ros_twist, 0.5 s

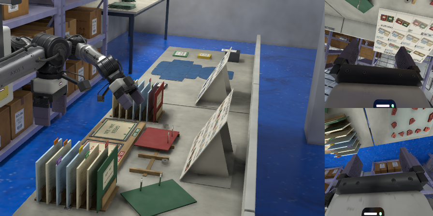R 420 -280 412, 0 0 -100, 0 -100 0, 94. L 495 314 263, 70 -24 -68, 22 97 -12, 94. Base. Camera 913 -1391 862, -17 93 -33, 98 20 6

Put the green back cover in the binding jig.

right_twist: {linear: {x: 0.000, y: 0.000, z: 0.000}, angular: {x: 0.00, y: 0.00, z: 0.00}}
right_gripper: {position: 0.094}
left_twist: {linear: {x: -0.038, y: 0.027, z: -0.057}, angular: {x: 0.17, y: 0.69, z: 0.11}}
left_gripper: {position: 0.094}
cmd_vel: {linear: {x: 0.000, y: 0.000}, angular: {z: 0.000}}
